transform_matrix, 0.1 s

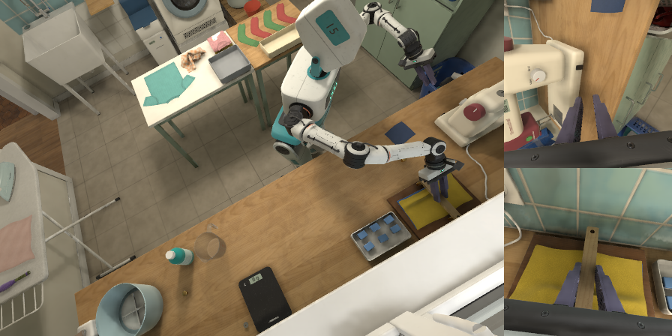R 723 -282 86, 51 -39 -77, -60 -80 0, 27. L 555 267 135, 69 -15 -71, -69 16 -71, 20. Base. Camera 301 -812 1230, -32 28 -90, 89 42 -18
right matrix: 0.609 -0.605 0.513 0.723 -0.463 -0.796 -0.389 -0.282 0.644 -0.001 -0.765 0.086; gripper: 0.027
left matrix: -0.219 -0.688 0.692 0.555 -0.976 0.156 -0.153 0.267 -0.003 -0.708 -0.706 0.135; gripper: 0.020
base: 0.000 0.000 0.000

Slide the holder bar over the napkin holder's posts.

right matrix: 0.612 -0.605 0.509 0.723 -0.456 -0.796 -0.398 -0.282 0.646 0.012 -0.763 0.080; gripper: 0.012
left matrix: -0.217 -0.688 0.692 0.555 -0.976 0.156 -0.151 0.267 -0.004 -0.708 -0.706 0.135
